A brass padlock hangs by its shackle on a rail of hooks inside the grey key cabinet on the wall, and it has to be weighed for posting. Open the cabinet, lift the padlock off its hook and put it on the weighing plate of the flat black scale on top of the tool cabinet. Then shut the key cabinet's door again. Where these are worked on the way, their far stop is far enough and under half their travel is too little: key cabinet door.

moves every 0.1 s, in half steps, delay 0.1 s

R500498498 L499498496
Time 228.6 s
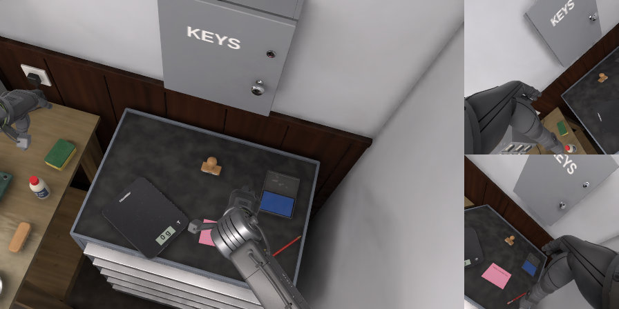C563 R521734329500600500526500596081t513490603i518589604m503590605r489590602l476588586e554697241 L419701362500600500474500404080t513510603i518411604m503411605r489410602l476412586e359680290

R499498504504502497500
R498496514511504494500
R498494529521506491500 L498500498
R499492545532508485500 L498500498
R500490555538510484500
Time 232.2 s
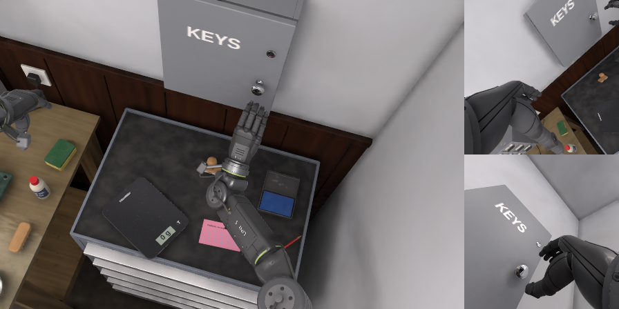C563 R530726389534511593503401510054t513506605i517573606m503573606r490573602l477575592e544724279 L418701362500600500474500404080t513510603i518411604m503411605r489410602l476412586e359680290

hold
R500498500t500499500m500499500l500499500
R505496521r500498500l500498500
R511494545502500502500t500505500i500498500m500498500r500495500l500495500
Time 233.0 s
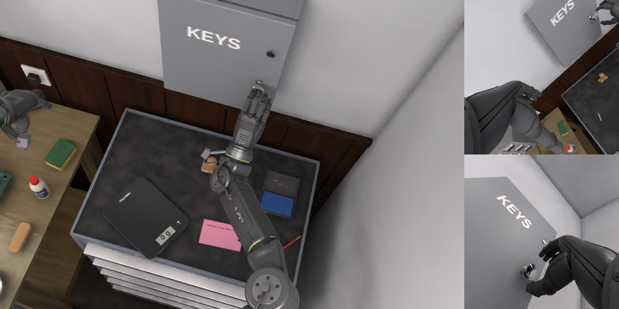C563 R532725400534510593504401509049t513509605i517570606m504569606r490570602l477570592e539727284 L418701362500600500474500404080t513510603i518411604m503411605r489410602l476412586e359680290

R509498535t500501500i500498500m500499500
Ri500499500
Rt500506499i500495499m500496499
Rt500503500i500496500m500496500r500497500l500497500
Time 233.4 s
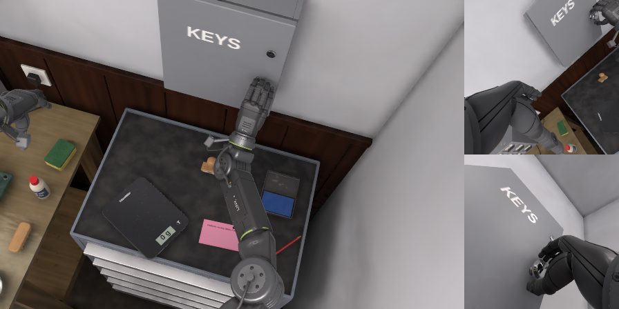C563 R534725406534510593504401509045t513511605i518568605m504568605r490569602l477570592e532730290 L418701362500600500474500404080t513510603i518411604m503411605r489410602l476412586e359680290

Rt500504500i500495500m500495500r500495500l500495500
Rt500504500i500495500m500495500r500495500l500495500
Rt500504500i500495500m500495500r500495500l500495500
Rt500504500i500495500m500495500r500495500l500495500
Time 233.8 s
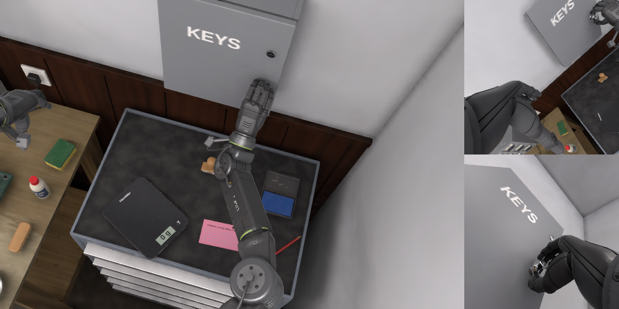C563 R534725406534510593504401509034t513516605i518563605m504562605r490564602l477565592e532730290 L418701362500600500474500404080t513510603i518411604m503411605r489410602l476412586e359680290

Rt500504500i500495500m500495500r500495500l500495500
Rt500499500i500495500m500500499r500495500l500495500
Rt500503499i500499499m500499499r500494500l500494500
Rt500509498i500497499m500497499
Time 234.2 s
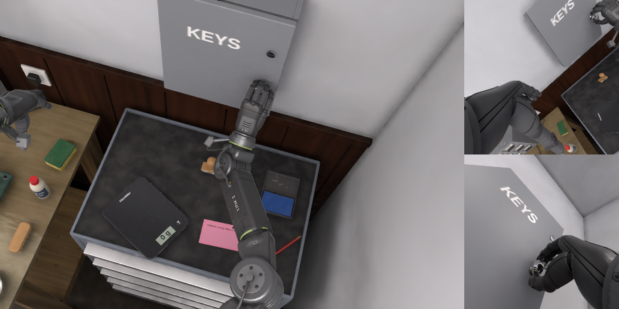C563 R534725406534510593504401509031t513517605i518559606m504560605r490557602l476558592e532730290 L418701362500600500474500404080t513510603i518411604m503411605r489410602l476412586e359680290

Rt501514497i500495499m500496499
R499498494t501510498i500496499
R493496481500502500500i500496499
R484496464500504500500m500496499
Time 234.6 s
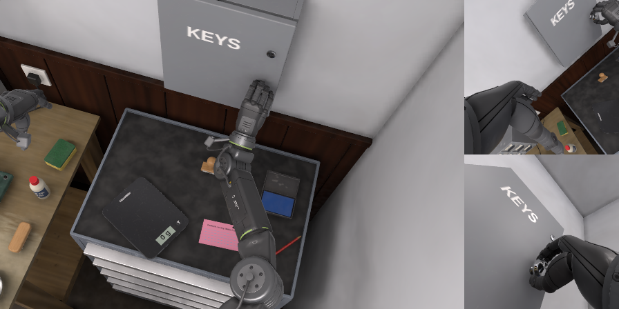C563 R534725406535510593504401510028t513519604i518559605m503560605r490554602l476555592e532730290 L418702363500600500474500404080t513510603i518411604m503411605r489410602l476412586e359680290

R473496443500508500500e529478477
R463496427502510500500i499495499e532472471
R451496416500512500500e532480473
R445496413500514500500t501510498e533502475
